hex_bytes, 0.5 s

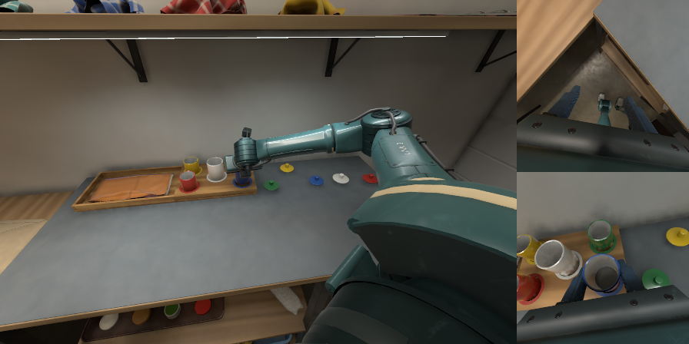R -59 404 577, -14 71 69, 98 -1 21, 53. L -437 346 41, -9 99 10, 74 0 67, 80. Base. Head -42 36. Camera 485, 0 59 81, 100 0 0

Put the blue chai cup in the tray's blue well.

7B27F883F8008008008EA80080080080080080046F800800800800800
